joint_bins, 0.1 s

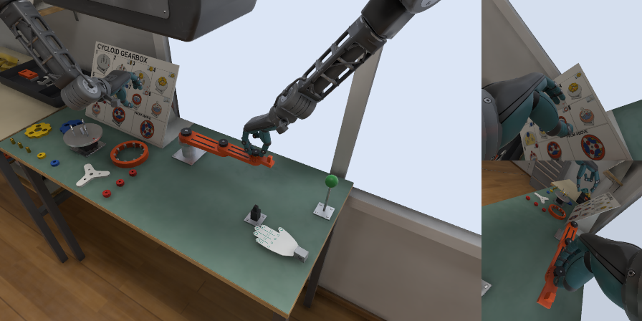R joints 71 15 -146 91 -50 -8 115, 285 -29 934, 0 0 -100, -5 100 0, 17, tips 15 29 124, 24 62 125, 6 62 125, -10 42 56. L joints -10 71 -79 109 -66 -81 143, 221 398 1018, 50 15 -85, -81 -25 -53, 52, tips 15 -14 124, 24 -81 126, 7 -80 125, -10 -40 66. Torso joints 684. Base. Camera -370 -406 1555, 63 41 -66, 55 -84 0

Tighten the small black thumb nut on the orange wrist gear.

123 133 132 136 162 104 112 6 128 128 128 128 128 128 128 128 128 128 128 128 128 128 128 128 128 128 128 139 128 128 128 128 128 128 128 128 128 128 128 128 128 128 128 128
